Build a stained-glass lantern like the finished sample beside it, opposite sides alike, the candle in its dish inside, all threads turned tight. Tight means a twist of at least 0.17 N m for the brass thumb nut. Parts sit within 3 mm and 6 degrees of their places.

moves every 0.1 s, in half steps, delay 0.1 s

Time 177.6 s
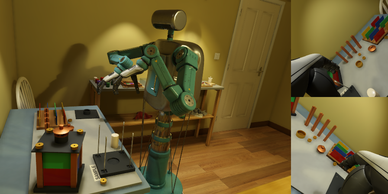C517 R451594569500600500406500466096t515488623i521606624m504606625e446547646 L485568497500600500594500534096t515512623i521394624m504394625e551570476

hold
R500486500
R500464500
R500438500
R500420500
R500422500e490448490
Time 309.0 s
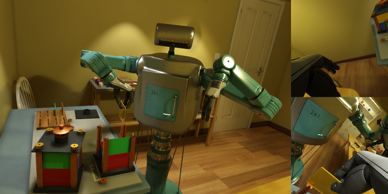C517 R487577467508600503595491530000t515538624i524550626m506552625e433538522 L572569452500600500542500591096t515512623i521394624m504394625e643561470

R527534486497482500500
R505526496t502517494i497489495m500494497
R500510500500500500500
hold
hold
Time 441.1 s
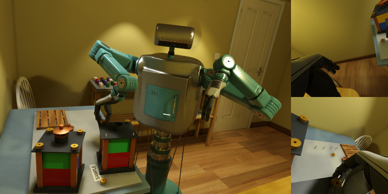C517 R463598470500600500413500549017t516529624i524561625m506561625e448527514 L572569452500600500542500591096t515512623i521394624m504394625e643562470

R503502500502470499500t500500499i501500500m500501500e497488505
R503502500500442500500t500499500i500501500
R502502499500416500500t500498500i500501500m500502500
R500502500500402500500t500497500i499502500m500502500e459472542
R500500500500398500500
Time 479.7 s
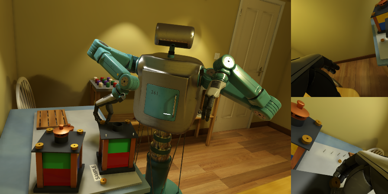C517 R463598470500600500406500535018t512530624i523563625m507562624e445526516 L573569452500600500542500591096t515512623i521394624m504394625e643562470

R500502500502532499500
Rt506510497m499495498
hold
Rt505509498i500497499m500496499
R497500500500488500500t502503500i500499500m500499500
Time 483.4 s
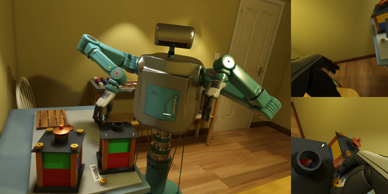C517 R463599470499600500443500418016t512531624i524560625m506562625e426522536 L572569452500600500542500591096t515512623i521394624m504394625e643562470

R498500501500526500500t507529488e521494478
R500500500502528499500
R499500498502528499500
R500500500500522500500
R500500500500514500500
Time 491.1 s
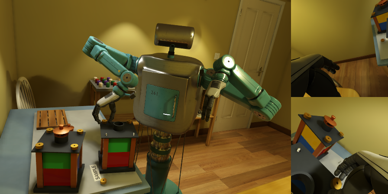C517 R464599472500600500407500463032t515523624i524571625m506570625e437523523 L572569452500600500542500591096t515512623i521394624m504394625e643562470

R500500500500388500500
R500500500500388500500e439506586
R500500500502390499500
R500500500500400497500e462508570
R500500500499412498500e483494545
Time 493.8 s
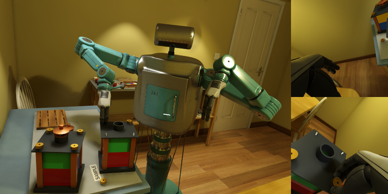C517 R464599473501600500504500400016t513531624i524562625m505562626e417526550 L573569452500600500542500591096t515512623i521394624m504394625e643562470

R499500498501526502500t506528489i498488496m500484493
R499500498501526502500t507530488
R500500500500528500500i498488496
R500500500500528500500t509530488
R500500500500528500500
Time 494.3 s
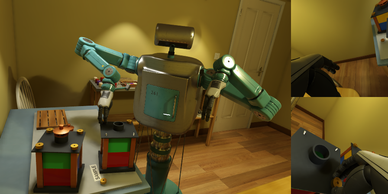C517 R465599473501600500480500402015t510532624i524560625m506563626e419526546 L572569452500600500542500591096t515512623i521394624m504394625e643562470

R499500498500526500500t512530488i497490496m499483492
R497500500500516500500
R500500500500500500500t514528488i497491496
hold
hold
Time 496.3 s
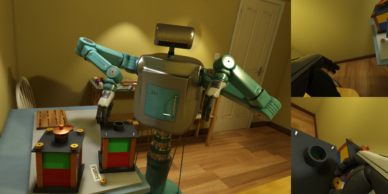C517 R465599473501600500468500405029t514525624i524568625m507569625e420526543 L572569452500600500542500591096t515512623i521394624m504394625e643562470

hold
R500482500t501498501i500502500m500501500
R500462500t500492501i500508500m500507500
R500440500t500490500i500510500m500510500
R500426500t500492500e507458521
R500422500
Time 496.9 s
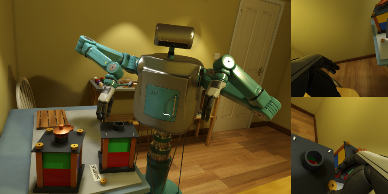C517 R465592473501600500468500405041t515519625i524575626m507575625e420523545 L572569452500600500542500591096t515512623i521394624m504394625e643562470

R500426500
R500442500
R500460500
R500480500
hold
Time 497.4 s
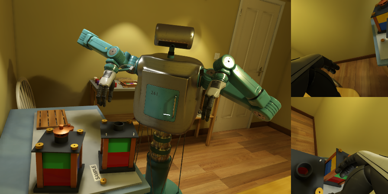C517 R465575473501600500468500405049t515515625i524578626m507579625e422515549 L572569452500600500542500591096t515512623i521394624m504394625e643562470

hold
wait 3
R500502500
hold
hold
hold
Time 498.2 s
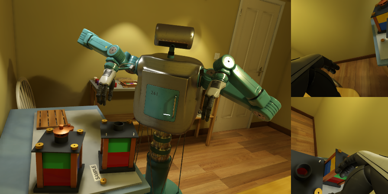C517 R465574473501600500468500405049t515515625i524578626m507579625e422515549 L572569452500600500542500591096t515512623i521394624m504394625e643562470

B501501505
B504504518
B508509535
B511513550
B512515558
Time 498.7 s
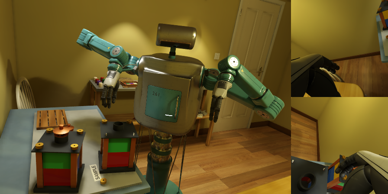C517 R473574464501600500476500403049t515515625i524578626m507579625e424515540 L582569451500600500535500594096t515512623i521394624m504394625e649562473

B512515559
B511513553
B508510540
B504505523
hold
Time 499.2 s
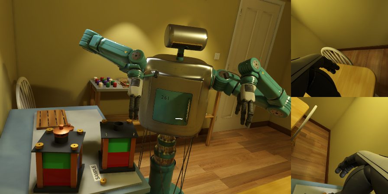C517 R499574443500600500495500400049t515515625i524578626m507579625e437515508 L609569451500600500516500599096t515512623i521394624m504394625e670562487

hold
hold
hold
hold
hold
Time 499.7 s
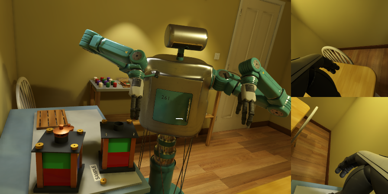C517 R499574443500600500495500400049t515515625i524578626m507579625e438515506 L609569452500600500516500599096t515512623i521394624m504394625e671562488

hold
hold
R493510495500512500500
R487524490500526500500
R479538484500542500500
R473546480500552500500
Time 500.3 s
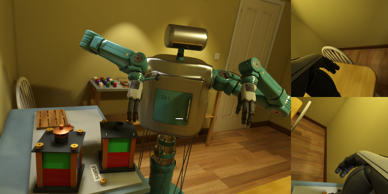C517 R497577442501600500482500402049t515515625i524578626m507579625e439516504 L609569452500600500516500599096t515512623i521394624m504394625e671562488

R468554477500560500500e534510459
R467558475500564500500e538514455
R467558475498566501500e543522452
R467560475500568503500e543528452
R467560475500568500500
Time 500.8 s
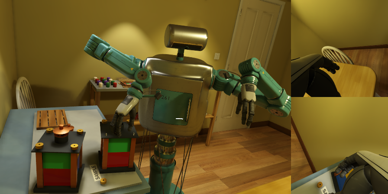C517 R489592436500600500431500427049t515515625i524578626m507579625e447520494 L609569452500600500516500599096t515512623i521394624m504394625e671562488

R467562475500566500500
R466564474500566500500
R467570475500566500500
R467582475498566501500e546562462
R470590476500562503500
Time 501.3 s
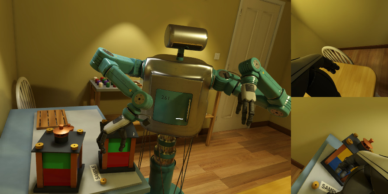C517 R480610429501600500402501482049t515515625i524578626m507579625e457532483 L609569452500600500516500599096t515512623i521394624m504394625e671562488

R475592479500550500500
R480588485500536500500
R488570492498520501500
R496548498
R500524500
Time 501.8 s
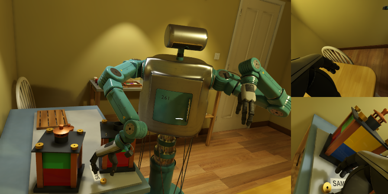C517 R475632425500600501401500517049t515515625i524578626m507579625e468551477 L609569452500600500516500599096t515512623i521394624m504394625e671562488

R500508500
hold
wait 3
R499498498
hold
hold
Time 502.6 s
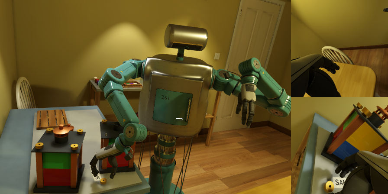C517 R475634425500600500401500517049t515515625i524578626m507579625e468553477 L609569452500600500516500599096t515512623i521394624m504394625e671562488

hold
R501518502500502500500t500507500i500494500m500495500
R500536503e504532502
R500538503t500506500i500494500m500495500
R498530501t500505500i500494500m500495500
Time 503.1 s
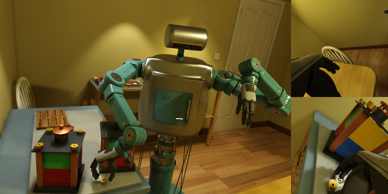C517 R475639425500600500402500518038t515521625i524573626m507575625e469556477 L609569452500600500516500599096t515512623i521394624m504394625e671562488

R500516500t500504500i500494500m500495500
R500506500t500504500i500494500m500495500
Rt500505500i500494500m500495500
Rt500505500i500494500m500495500
Rt500505500i500494500m500495500
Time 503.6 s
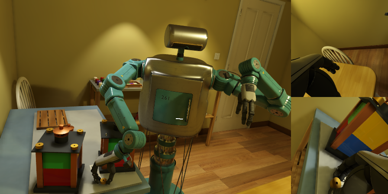C517 R474642425500600500402500517024t515527625i524564626m507567625e470559477 L609569452500600500516500599096t515512623i521394624m504394625e671562488

Rt500505500i500493500m500495500
Rt500500499i500499500m500495500
Rt500503499i499497499m500499500
Rt501508498i499495498m500499499
Rt501512497i499493498m500498498
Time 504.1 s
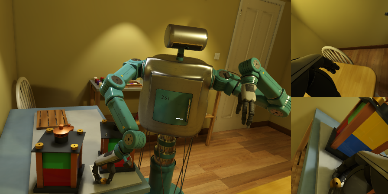C517 R474641425500600500402500517019t515527625i524561626m507562626e470559477 L609569452500600500516500599096t515512623i521394624m504394625e671562488

R500496500i499494498
R500476500t501510498m499497499
R500452500m499496499
R500422500500498500500t502510498i498493498
R500400503500494500500
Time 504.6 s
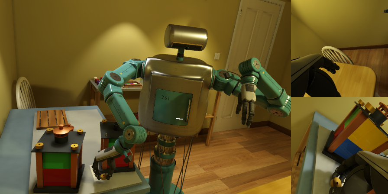C517 R475635425500600500401500517017t514529625i525560626m506563625e468556477 L609569452500600500516500599096t515512623i521394624m504394625e671562488

R498386507502490499500t502511497e465422514
R497382513502482499500t502512497i499492498m500496498e461416522
R497380521500470500500e453418531
R496386529500456500500t502512497e443422544
R495410538500444500500e437436552
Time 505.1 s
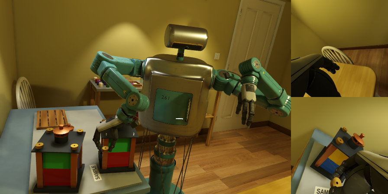C517 R474604429500600499400500498017t514529625i525560626m506562625e457536482 L609569452500600500516500599096t515512623i521394624m504394625e671562488

R494436544503434500500e432454562
R493462545503430500500e429468569
R493474545500430500500
R494486544500436500500
R496492537502444499500
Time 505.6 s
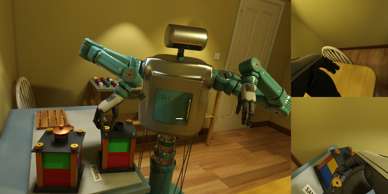C517 R472590440500600499419499441017t514529625i525560626m506562625e439524499 L609569452500600500516500599096t515512623i521394624m504394625e671562488

R496510524502462499500
R499526511502482499500
R500522503
R500508500
R500502500500500500500
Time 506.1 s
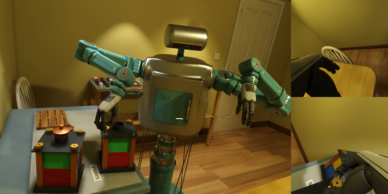C517 R471593444500600500435500424017t514529625i525560626m506562625e431527507 L609569452500600500516500599096t515512623i521394624m504394625e671562488

hold
hold
R500504500
R502506499
R502508499
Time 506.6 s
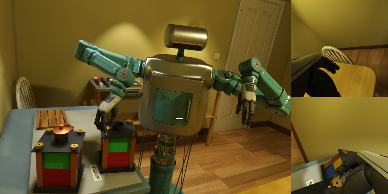C517 R471594444500600500436500424017t514529625i525560626m506562625e431528507 L609569452500600500516500599096t515512623i521394624m504394625e671562488

R502510499
R500510500
R500508500
R500508500e500496500
R500510500
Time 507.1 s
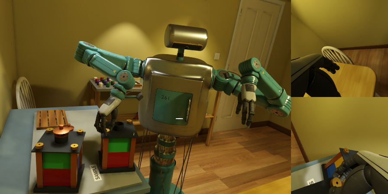C517 R472596444500600500436501424017t515529625i525560626m506562625e431529506 L609569452500600500516500599096t515512623i521394624m504394625e671562488

R500508500
R500508500
R500504500
hold
Ri498492497
hold
R500502500500502500500
R500502500500516500500
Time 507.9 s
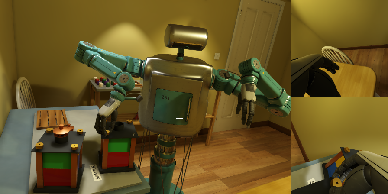C517 R472598444500600500436500424017t514529625i524560626m506562625e431529506 L609569452500600500516500599096t515512623i521394624m504394625e672562488

R500502500500534500500
R500502500500564500500e539498453
R500502500500592500500
R500502500501606502500e563504432
R500502500501608502500e561502445
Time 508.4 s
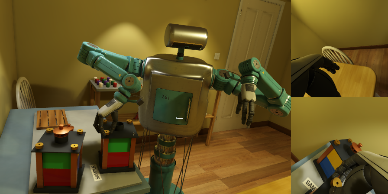C517 R472598444501600500409501459017t514529624i524560626m506562625e439529497 L609569452500600500516500599096t515512623i521394624m504394625e672562489

R500502500501608502500e561494452
R501502502500600500500e556484461
R503502500500564500500
Rt504512497i498491497m500496499
hold
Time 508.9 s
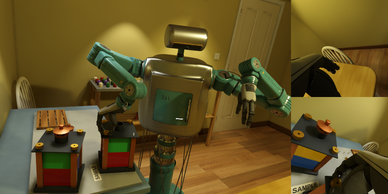C517 R471598444500600500410500543017t514530624i525560626m506563625e453527487 L609569452500600500516500599096t515512623i521394624m504394625e671562488

hold
R500504500500484500500t502509498i498493498m500497499
R501506502500464500500t501503499i499498499m500499499
R501506502500434497500t500499500i500501500m500501500e475482523
R500504500500408497500t499499500i500501500m500502500
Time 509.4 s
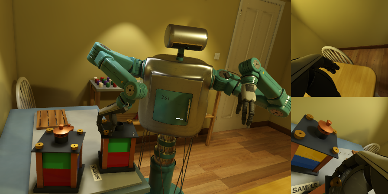C517 R471598444499600500406499534017t516529625i524561626m506562625e452527487 L609569452500600500516500599096t515512623i521394624m504394625e671562488

R500502500500394500500t499498500i500501500m500502500
R500500500500392500500t499498500i500501500m500503500e444488554
R500500500500394500500t499497500i500503500m500503500
R500500500499394498500t499499500m500501501e427516575
R500500500502394499500m500499500
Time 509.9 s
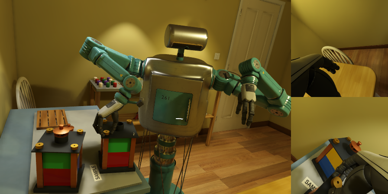C517 R472599444500600500416500445024t515526625i525564626m506566625e439523499 L609569452500600500516500599096t515512623i521394624m504394625e671562488

R500500500502394499500m500499500e431542586
R500500500500396500500
R498500501499400498500t501500500i500502499
R498502501499408498500m500501500
R499500498500418500500t501501500
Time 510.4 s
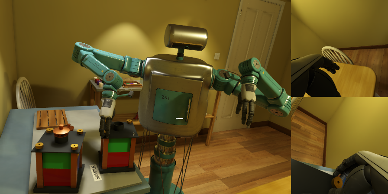C517 R472599445500600501497501400025t514526625i524566626m506566625e423532520 L609569452500600500516500599096t515512623i521394624m504394625e672562488

R499500498500424500500i499500500
R499500498500426500500
R499500498500426500500
R499500498500424500500
R500500500500416500500
